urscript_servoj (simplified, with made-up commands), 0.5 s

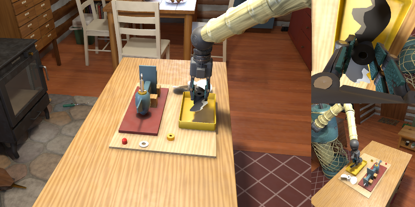R joints 128 -11 -47 101 52 -56 44, 699 -505 106, 0 1 -100, -95 30 0, 39. Torso joints 598. Camera 1005 481 720, -11 -83 -54, -99 14 -2
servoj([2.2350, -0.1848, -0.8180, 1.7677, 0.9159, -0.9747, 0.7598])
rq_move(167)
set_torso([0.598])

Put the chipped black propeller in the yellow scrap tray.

servoj([2.2119, -0.1833, -0.8168, 1.7729, 0.9440, -0.9598, 0.7399])
rq_move(255)
set_torso([0.597])
